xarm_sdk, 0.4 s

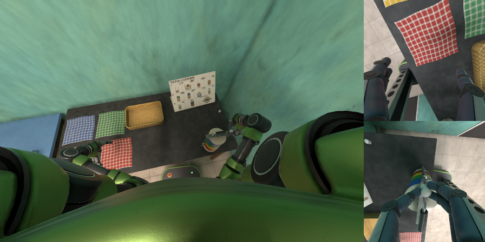R 338 -349 309, -5 1 -100, -96 -26 5, 9, tips 0 -13 145, 12 13 147, -12 13 147. L 298 471 229, 0 0 -100, 94 -35 0, 126, tips 0 75 145, 12 -74 147, -12 -74 147. Base. Camera 93 -6 1027, 43 -5 -90, -11 -99 0
right.set_servo_cartesian([337.7, -348.6, 308.8, 177.3, 1.5, -74.9])
right.set_gripper_position(60)
right.move_thumb(0.0, -13.0, 144.9)
right.move_index(11.5, 12.8, 146.6)
right.move_middle(-11.5, 13.2, 146.6)
left.set_servo_cartesian([298.3, 471.0, 229.0, 179.9, 0.0, 69.8])
left.set_gripper_position(850)
left.move_thumb(0.0, 75.2, 145.4)
left.move_index(11.5, -74.1, 146.5)
left.move_middle(-11.5, -74.1, 146.5)
base.move(0.0, 0.0, 0.0)

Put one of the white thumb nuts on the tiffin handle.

right.set_servo_cartesian([337.4, -347.9, 304.4, 177.4, 1.4, -74.9])
right.set_gripper_position(0)
right.move_thumb(0.0, -3.3, 141.2)
right.move_index(11.5, 4.8, 143.6)
right.move_middle(-11.5, 3.6, 142.8)
left.set_servo_cartesian([298.1, 471.2, 228.9, 180.0, 0.0, 69.8])
base.move(0.0, 0.1, 0.0)
